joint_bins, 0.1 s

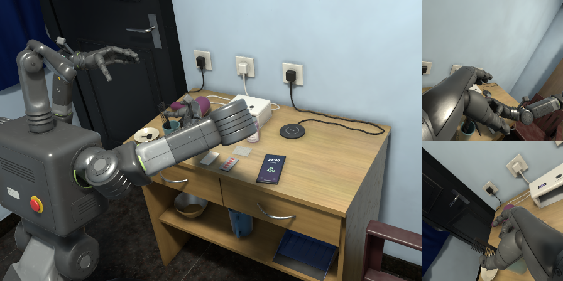R joints -54 133 43 119 128 28 56, 537 -48 169, 8 98 -15, 99 -9 -5, 47, tips 15 5 123, 15 89 124, 6 44 74, -9 40 66, -21 39 59. L joints 60 23 -3 122 -98 77 -122, 454 72 346, -15 -93 -34, -92 26 -30, 96, tips 15 12 123, 21 -106 124, 4 -106 125, -13 -107 122, -28 -104 102. Torso joints 156. Camera -454 -960 915, 65 51 -56, 54 -83 -12

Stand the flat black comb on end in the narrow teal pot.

132 119 130 129 121 119 134 125 128 128 128 128 128 128 128 128 128 128 128 128 128 128 128 128 128 128 128 128 128 128 255 128 128 128 128 128 128 128 128 128 128 128 128 128 128 128 128
